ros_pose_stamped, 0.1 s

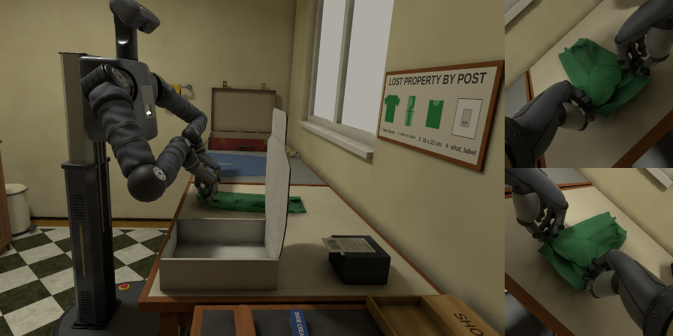R 325 -20 47, -9 11 -99, 94 32 -5, 0, tips 16 45 122, 22 59 125, 4 58 125, -12 53 121, -27 55 109. L 321 117 49, -7 -12 -99, -98 18 5, 2, tips 16 -41 123, 21 -58 125, 4 -58 125, -12 -54 122, -28 -55 109. Base. Camera 495 -1186 442, 0 97 -23, 100 1 5
right_pose: {position: {x: 0.3251, y: -0.0202, z: 0.0474}, orientation: {x: -0.581, y: -0.810, z: -0.020, w: 0.070}}
right_gripper: {position: 0.0000}
right_thumb: {thumb_x: 0.0162, thumb_y: 0.0447, thumb_z: 0.1217}
right_index: {index_x: 0.0218, index_y: 0.0586, index_z: 0.1252}
right_middle: {middle_x: 0.0040, middle_y: 0.0578, middle_z: 0.1249}
right_ring: {ring_x: -0.0124, ring_y: 0.0529, ring_z: 0.1206}
right_little: {little_x: -0.0273, little_y: 0.0553, little_z: 0.1095}
left_pose: {position: {x: 0.3214, y: 0.1169, z: 0.0485}, orientation: {x: 0.639, y: -0.766, z: 0.024, w: 0.067}}
left_gripper: {position: 0.0016}
left_thumb: {thumb_x: 0.0164, thumb_y: -0.0414, thumb_z: 0.1228}
left_index: {index_x: 0.0214, index_y: -0.0581, index_z: 0.1253}
left_middle: {middle_x: 0.0042, middle_y: -0.0579, middle_z: 0.1245}
left_ring: {ring_x: -0.0122, ring_y: -0.0536, ring_z: 0.1220}
left_little: {little_x: -0.0280, little_y: -0.0552, little_z: 0.1094}
base: {forward: 0.0000, left: 0.0000, turn_left: 0.000}

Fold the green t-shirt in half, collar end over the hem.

right_pose: {position: {x: 0.3309, y: -0.0201, z: 0.0613}, orientation: {x: -0.581, y: -0.810, z: -0.019, w: 0.075}}
right_thumb: {thumb_x: 0.0178, thumb_y: 0.0619, thumb_z: 0.1135}
right_index: {index_x: 0.0205, index_y: 0.0451, index_z: 0.1201}
right_middle: {middle_x: 0.0043, middle_y: 0.0524, middle_z: 0.1227}
right_ring: {ring_x: -0.0124, ring_y: 0.0526, ring_z: 0.1205}
right_little: {little_x: -0.0272, little_y: 0.0550, little_z: 0.1094}
left_pose: {position: {x: 0.3272, y: 0.1169, z: 0.0624}, orientation: {x: 0.639, y: -0.765, z: 0.021, w: 0.072}}
left_gripper: {position: 0.0000}
left_thumb: {thumb_x: 0.0159, thumb_y: -0.0478, thumb_z: 0.1201}
left_index: {index_x: 0.0210, index_y: -0.0519, index_z: 0.1232}
left_middle: {middle_x: 0.0043, middle_y: -0.0558, middle_z: 0.1235}
left_ring: {ring_x: -0.0122, ring_y: -0.0535, ring_z: 0.1220}
base: {forward: 0.0002, left: 0.0000, turn_left: 0.000}
